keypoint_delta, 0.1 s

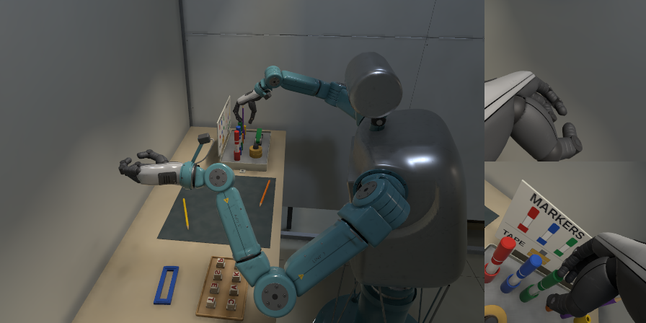R 7 606 1399, -4 100 1, -95 -4 30, 29, tips 15 24 125, 21 66 124, 4 69 125. L -268 417 745, -73 -7 68, 68 -2 73, 7, tips 18 -31 106, 18 -63 108, 6 -44 74. Base. Camera 776, 0 50 87, 100 1 0

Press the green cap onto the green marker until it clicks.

R498517503514499497505503500t500499500i500505502m500500500 L499500502502501503496501497t500500501i500500500m500500500 B500500500
